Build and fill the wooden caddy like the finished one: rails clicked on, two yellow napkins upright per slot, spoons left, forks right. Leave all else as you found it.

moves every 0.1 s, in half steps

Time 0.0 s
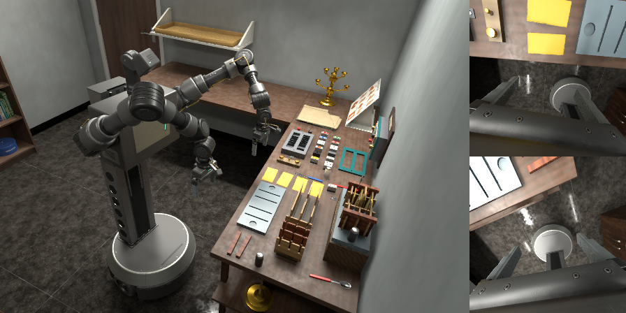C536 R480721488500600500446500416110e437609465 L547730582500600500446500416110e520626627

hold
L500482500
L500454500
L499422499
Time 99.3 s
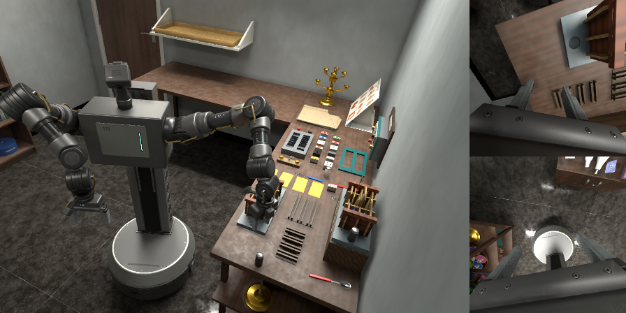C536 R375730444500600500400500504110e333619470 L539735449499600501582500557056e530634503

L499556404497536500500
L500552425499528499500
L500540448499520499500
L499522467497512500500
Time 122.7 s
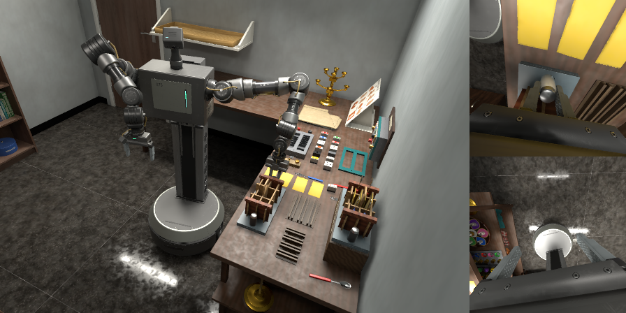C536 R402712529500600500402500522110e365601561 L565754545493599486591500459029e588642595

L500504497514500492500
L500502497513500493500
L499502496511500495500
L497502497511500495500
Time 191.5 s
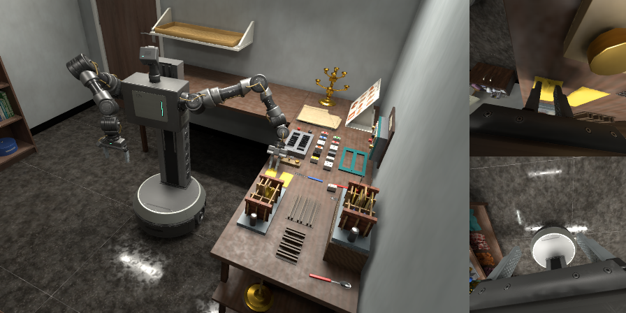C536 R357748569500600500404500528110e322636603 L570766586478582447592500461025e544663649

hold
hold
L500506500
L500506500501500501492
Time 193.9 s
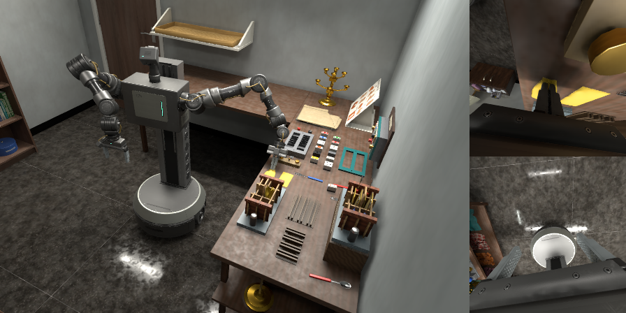C536 R357748569500600500404500528110e322636603 L570766586478582447592500461003e544663650

hold
hold
L500508500
hold
L500506500
hold
hold
L500508500
hold
L500506500
hold
hold
L500508500
hold
hold
L500506500
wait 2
L500508500
hold
L500506500
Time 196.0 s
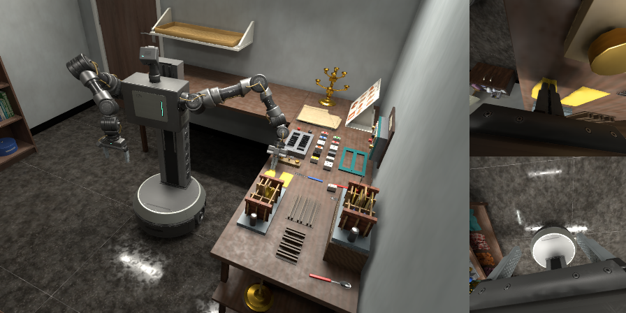C536 R357748569500600500404500528110e322636603 L570766586478582447592500461003e544663650

hold
hold
L500508500
hold
hold
L500506500
hold
hold
L500508500
hold
L500506500
hold
L500508500
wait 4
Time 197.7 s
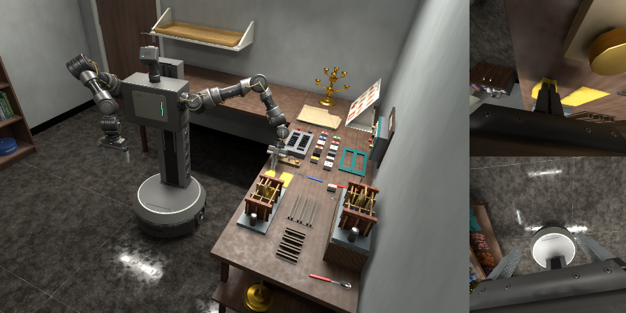C536 R357748569500600500404500528110e322636603 L570766586478582447592500461003e544663650

L501484499
L499458496503500500500
L495428486509508495500
L485408476514518489500
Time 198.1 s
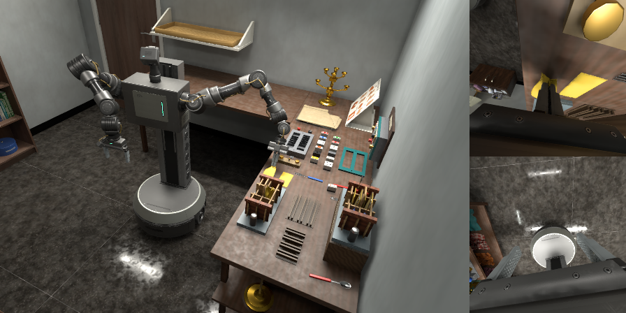C536 R358748569500600500404500528110e322636603 L570756584478584451591499458002e542657649

L480392464523526484500
L476388457526532481500
L477384453527534479500
L477382453527534479500
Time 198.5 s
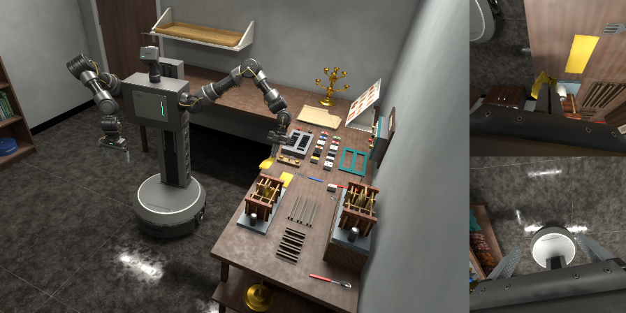C536 R358748568500600500404500528110e322636603 L565733575482594472579497439002e530637634

L476384451529536478500
L474394450527538477500
L477424447526536475500
L481458449522534474500
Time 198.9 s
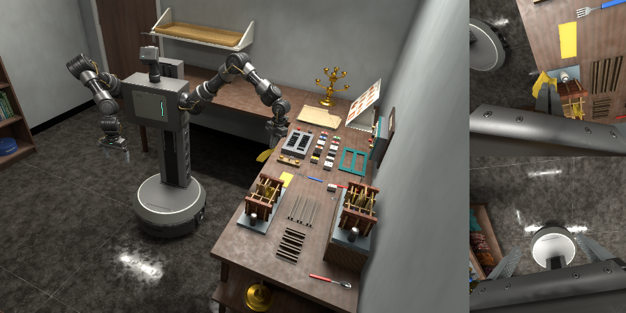C536 R357748569500600500404500528110e322636603 L560715565494600494561499421002e512624614

L483478447520536472500e446490432
L480486439519542465500e464498451
L476494432518546458500e474506456
L476496426518550452500e473510451
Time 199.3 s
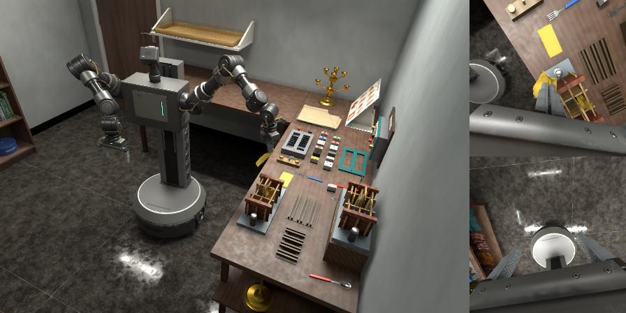C536 R358748569500600500404500528110e322636603 L556712552519598505534498406002e503623602

L475494419515550449500e476512451
L475494416508550448500e478510460
L474494415501550449500e481510468
L472492413496550449500e486512474
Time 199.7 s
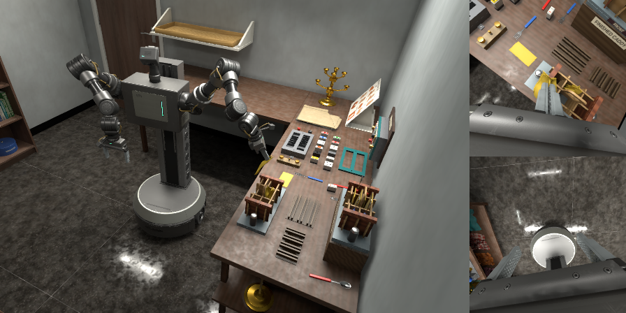C536 R358748568500600500404500528110e322636603 L551711534553585497498497400002e498626593

L471490412493550449500e496516476
L471490414490550452500e508522476
L474492420488546456500e517528478
L482502440491534467500e522532479
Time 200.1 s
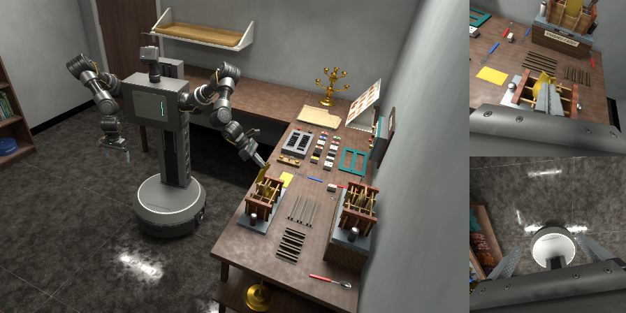C536 R357748568500600500404500528110e322636603 L545710518572563471465497406002e499630588

L488512464493520479500e520530481
L495510486e513520490
L497504494499504496500
L500498500
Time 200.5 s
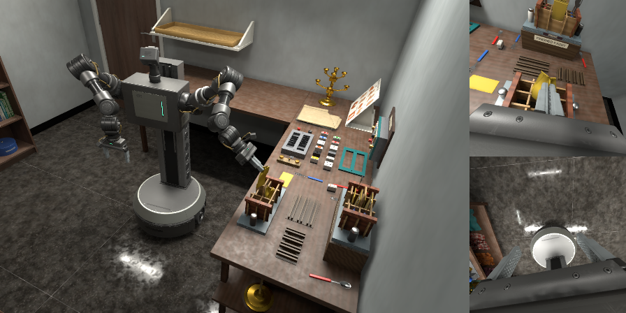C536 R358748568500600500404500528110e322636603 L544712514574557466459498409002e502634586

hold
hold
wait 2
L500502497502484496500e485518467
L497504494500466492500
